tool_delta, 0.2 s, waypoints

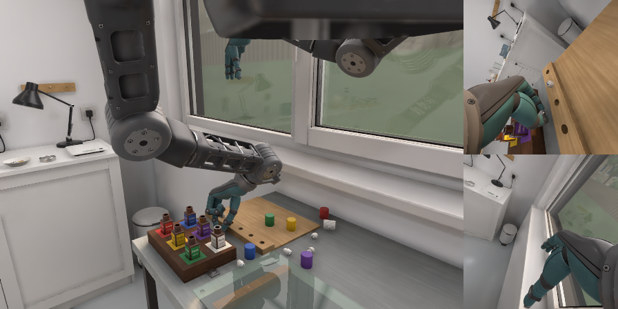R 6 11 1035, 0 100 0, -27 0 96, 96, tips 15 -12 123, 21 106 124, 4 106 125, -13 107 122. L -47 406 742, -26 91 -33, 77 0 -64, 3, tips 15 -32 124, 16 -58 125, 6 -43 73, -10 -41 65. Camera 432, -1 27 96, 100 3 0

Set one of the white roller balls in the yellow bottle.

R500500500500500500500 L482499471494510507497t501488497i501510497m500500497r500500497
